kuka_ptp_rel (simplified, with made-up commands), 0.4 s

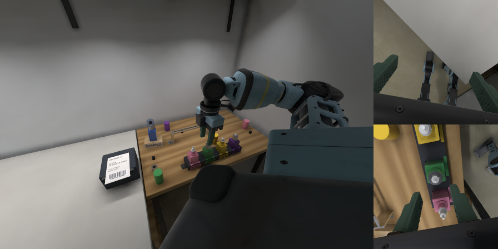R joints 97 100 -54 131 100 -95 155, 325 -440 127, 1 0 -100, -85 53 0, 43. L joints 152 34 -90 105 119 -99 73, 442 134 272, 0 0 -100, 0 -100 0, 110. Torso joints 338. Head -57 34. Camera 184 -74 457, 45 -69 -57, -84 -54 0

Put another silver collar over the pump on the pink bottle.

R: PTP_REL {A1 1.24, A2 -10.12, A3 4.47, A4 -2.14, A5 0.04, A6 -7.04, A7 -8.15}
R: GRIP(43.7)
L: PTP_REL {A1 0.03, A2 0.02, A3 0.02, A4 0.06, A5 0.02, A6 0.00, A7 0.04}
